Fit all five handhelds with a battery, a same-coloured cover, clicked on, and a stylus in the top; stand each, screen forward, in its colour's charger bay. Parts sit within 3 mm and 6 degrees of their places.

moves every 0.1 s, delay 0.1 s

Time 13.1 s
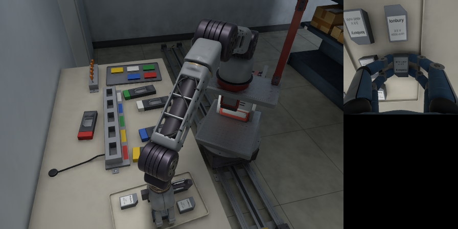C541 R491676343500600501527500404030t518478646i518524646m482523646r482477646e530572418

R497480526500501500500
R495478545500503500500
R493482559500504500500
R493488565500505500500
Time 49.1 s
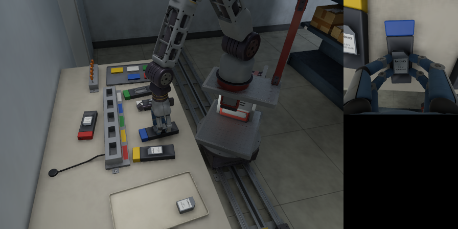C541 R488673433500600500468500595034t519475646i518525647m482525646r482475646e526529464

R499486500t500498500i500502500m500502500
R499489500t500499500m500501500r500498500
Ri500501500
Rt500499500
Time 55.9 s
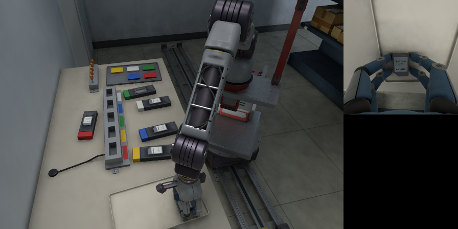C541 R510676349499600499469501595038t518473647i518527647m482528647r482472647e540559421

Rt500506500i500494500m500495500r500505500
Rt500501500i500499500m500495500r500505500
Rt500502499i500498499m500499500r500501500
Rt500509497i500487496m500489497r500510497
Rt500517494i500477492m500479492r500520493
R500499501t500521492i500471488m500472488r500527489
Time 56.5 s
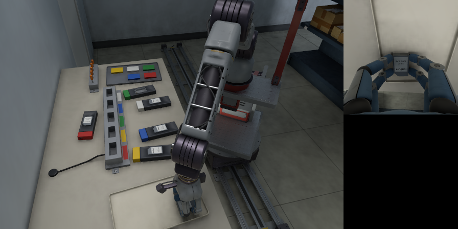C541 R510676349499600499469501595032t518476647i518525647m482525647r482476647e540559421

R499492503m500473489
R497484509500498500500i500472489
R492480524500491500500m500474490
R487482542500483500500
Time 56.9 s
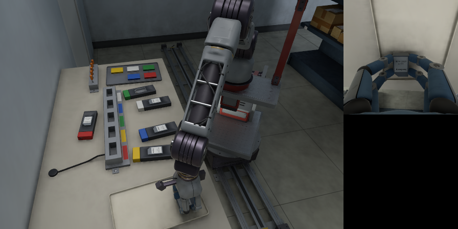C541 R509673351499600499468501595030t518478647i518524646m482523646r482477646e540556423

R483486556501474500500
R481491563501468500500
R479496565500463500500
R479498566500460500500
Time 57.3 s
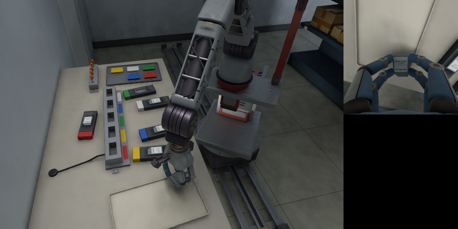C541 R503667372499600499438500578030t518478647i518524646m482523646r482477646e538543436

R480499566501457500500
R480499566501455500500
R479499566501454500500
R479499565501453500500
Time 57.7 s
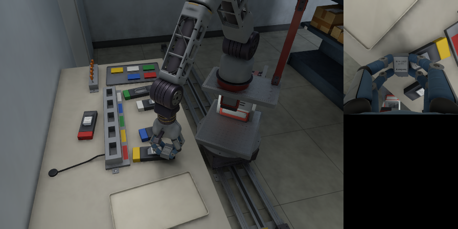C541 R494667399500600499404500529030t518478647i518524646m482523646r482477646e533533451

R480498564501453500500
R480498564501453500500
R480499564500452500500
R480499564500452500500
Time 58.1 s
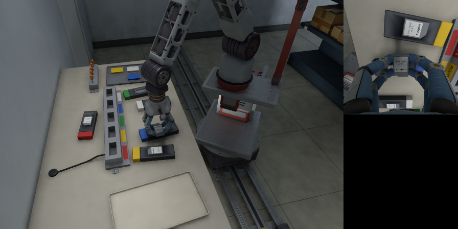C541 R485666427500600499407500462030t518478647i518524646m482523646r482477646e528528465

R480498564501453500500
R480498565501454501500
R479499566500455501500
R479499566500457500500
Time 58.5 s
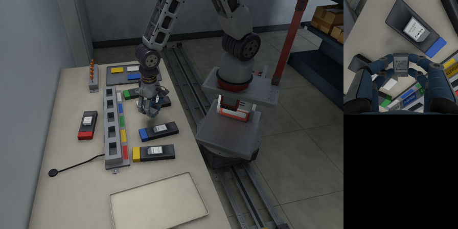C541 R476666454501600499451500413030t518478647i518524646m482523646r482477646e524525479

R479499565501460500500
R479500564501463500500
R480501561501468501500
R482504556501473501500
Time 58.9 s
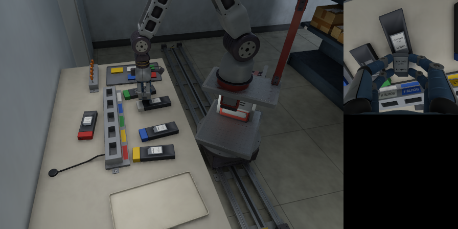C541 R467665482501600499507499400030t518478647i518524646m482523646r482477646e520524493

R486506543501483500500
R489509529501491500500
R494509515
R497507506
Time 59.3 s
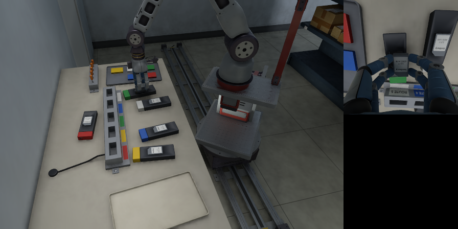C541 R461668500501600499534499406030t518478647i518524646m482523646r482477646e515527502

hold
R500501500
hold
hold
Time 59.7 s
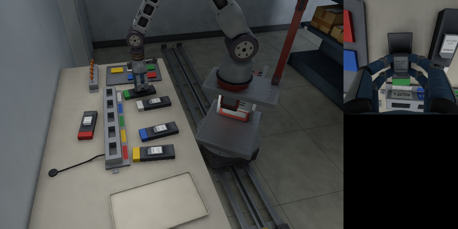C541 R461670502500600500535500406030t518478647i518524646m482523646r482477646e513528503

R498503500
R496507499500499500500
R497510499
R499508500
R500507500
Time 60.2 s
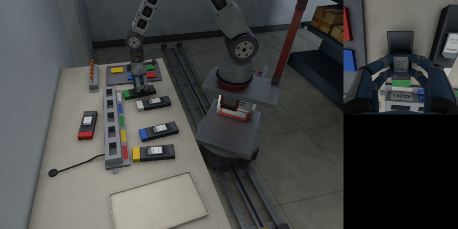C541 R460672502500600500535500406030t518478647i518524647m482523646r482477646e511530503

hold
hold
hold
R501501500
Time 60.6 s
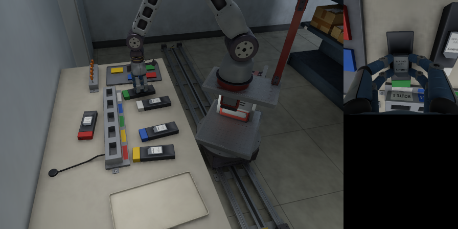C541 R459672502499600500536500407030t518478647i518524647m482523646r482477645e511530503

R501497500
R501495500
R500494500
R500495500
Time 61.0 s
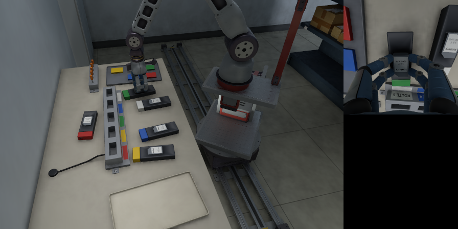C541 R460671502500600500535500407030t518478647i518524646m482523646r482477646e512529503

hold
R500499500
hold
R500500500
R499504500
R498507500
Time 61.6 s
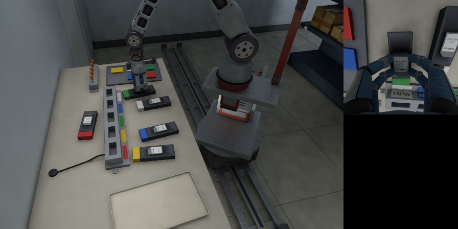C541 R460670502500600500535500407030t518478647i518524646m482523646r482477646e513529503

R498509500
R500507500500500501500
R500507500
hold
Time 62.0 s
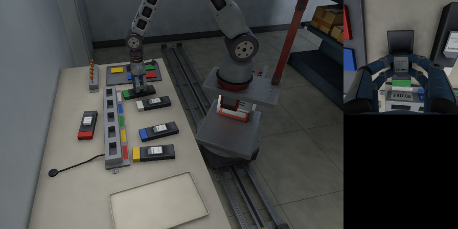C541 R459672502499600500535500406030t519478646i518524647m482523646r482478645e511530503

hold
hold
R500501500
R500497500
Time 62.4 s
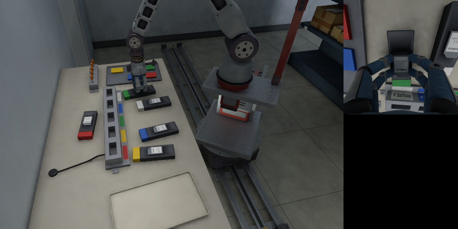C541 R459672502499600500535500406030t519478646i518524647m482524646r482478645e511530503

R500495500
R500494500
R500495500
hold
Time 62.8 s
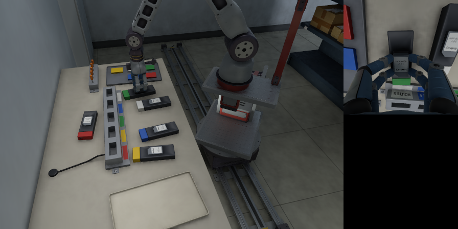C541 R459670502500600500535500406030t519478646i518524647m482523646r482478646e512529503

hold
hold
R500504500501500498500
R499507500501500496500
R499509500
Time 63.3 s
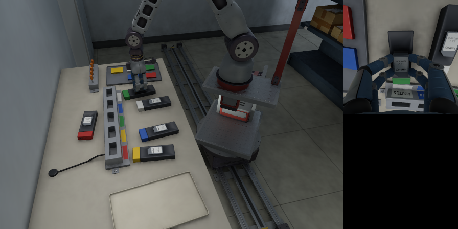C541 R459670502500600500535500406030t519478646i518524647m482523646r482478646e512529503

R500508500
R500507500500501499500
hold
R500506500
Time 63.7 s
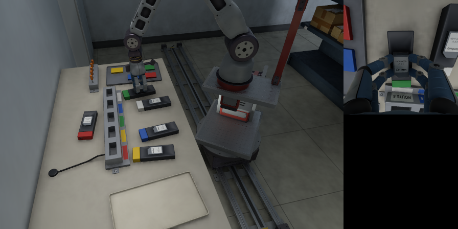C541 R459672502503600501535500406030t519478646i518524647m482524646r482478645e510530503

hold
R500505500
R500502500
R500498500
R500496500
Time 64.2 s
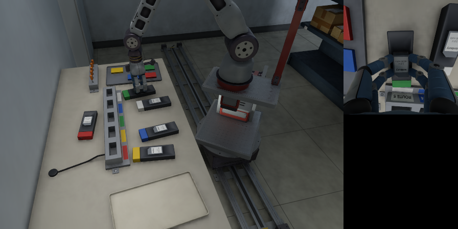C541 R459672502503600501535500406030t519478646i518524647m482524646r482478645e510530503

R500495500
R500496500
hold
hold
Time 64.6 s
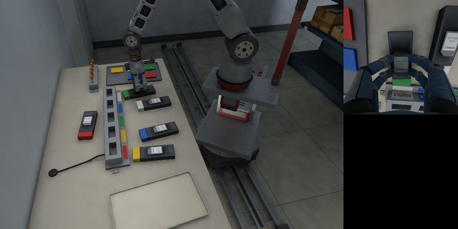C541 R459670502504600501535499406030t519478646i518524647m482524646r482478646e511530503

R501503501500499500500
R502506501
R502508501
R501507500
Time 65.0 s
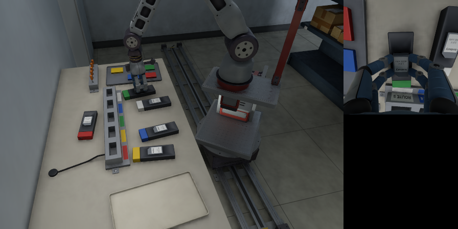C541 R459672502504600501536499407030t519478646i518524647m482524646r482478646e510530503

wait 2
Rt500515495i500479492m500480493r500520493
R500500500t500505498i500492498m500493498r500507498
Rt500499500i500500501m500500501r500500501
Ri500501500m500501500r500499500
hold
R500499500t500500499i500500499m500500499r500500499
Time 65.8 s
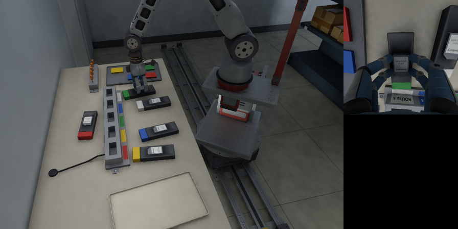C541 R460673502504600501535499407034t519476647i518526647m482526647r482475646e510531503

R500493500500500502500t500497500i500502500m500502500r500498500
R500486499499500504500i500503500m500503500r500497500
R500488499r500498500
R500496500500500501500t500498500i500501500m500501500
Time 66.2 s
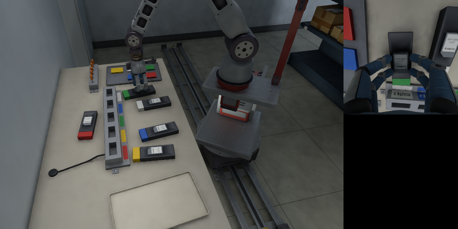C541 R459669502500600500535500407039t519474647i518528647m482528646r482474646e512529503

R500500500
Rr500499501
Rt500502500i500498500m500499500r500500501
Rt500506500i500494499m500495500r500504500
Rt500509500i500491500m500492500r500508500
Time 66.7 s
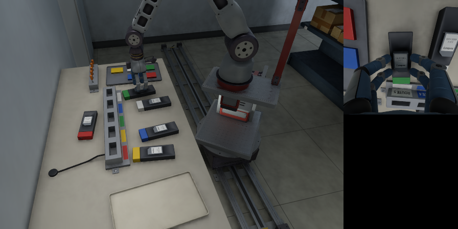C541 R459669502500600500535500407040t519472646i518528647m482528646r482472647e514528503

Rt500510500i500489500m500489500r500511500
Rt500505500i500495500m500490500r500510500
Rt500505500i500495500m500495500r500505500
Rt500501500m500499500
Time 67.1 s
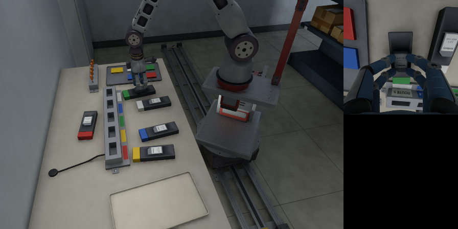C541 R459669502500600500535500407020t519483646i518518647m482518646r482482647e514528503

Rt500506498i500490497m500493497r500507497
R500501500t500501500i500498500m500499500r500501500
R500506500t500504499i500494498m500495498r500506498
R500511500t500509497i500488495m500488495r500513495
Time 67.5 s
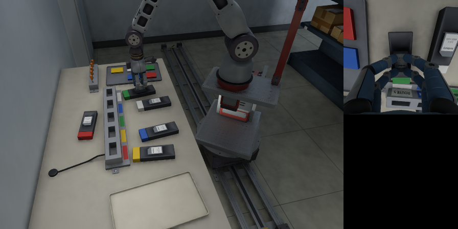C541 R459669502500600500535500407009t519487645i518512645m482513645r482488645e513528503

R500511500499499500500t500499501i500502501m500501501r500498501
R500509500t500495502i500506503m500505503
R500507500t500492503i500510504m500509505
R501504499t500492503i500510504m500509504r500494502
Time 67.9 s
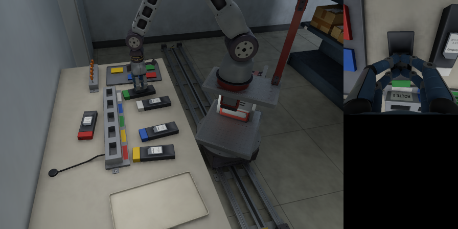C541 R459672502500600499536500407001t519491645i518508644m482509644r482490645e511530503

R501499500t500491503i500510503m500509503r500494502
R501495500t500492503i500509503m500509503r500494502
R500495500t500495502i500507502r500498501
Rt500501500i500499500m500499500r500501500
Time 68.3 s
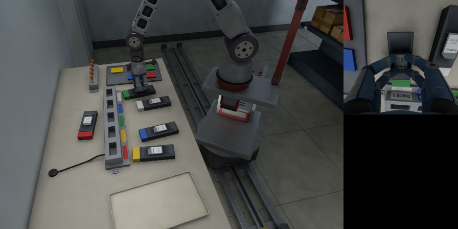C541 R460671502500600500536499407019t519483647i518517648m482517648r482485647e512529503

Rt500504499i500496499m500496499
hold
R500499501t500500499i500499499m500499499r500499500
R501494504t500496499i500504499m500504499r500495500
